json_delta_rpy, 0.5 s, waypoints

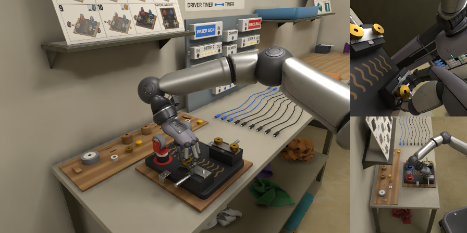R 450 -221 75, 0 0 -100, -96 29 0, 24, tips 13 22 104, 20 61 105, 5 57 105, -8 34 55. Base. Camera 247 249 426, 40 -82 -40, -91 -42 -5

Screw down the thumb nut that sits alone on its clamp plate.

{"arm": {"position": {"x": -0.1, "y": -0.8, "z": -0.3}, "rotation": {"roll": -0.3, "pitch": 0.1, "yaw": -43.7}, "grip": 0.05, "thumb": {"thumb_x": 0.8, "thumb_y": 11.8, "thumb_z": -2.9}, "index": {"index_x": -1.0, "index_y": -7.4, "index_z": -1.2}, "middle": {"middle_x": 0.0, "middle_y": -5.8, "middle_z": -2.0}, "ring": {"ring_x": 0.0, "ring_y": 0.0, "ring_z": -3.0}}, "base": {"forward": -0.2, "left": 0.0, "turn_left": 0.0}}
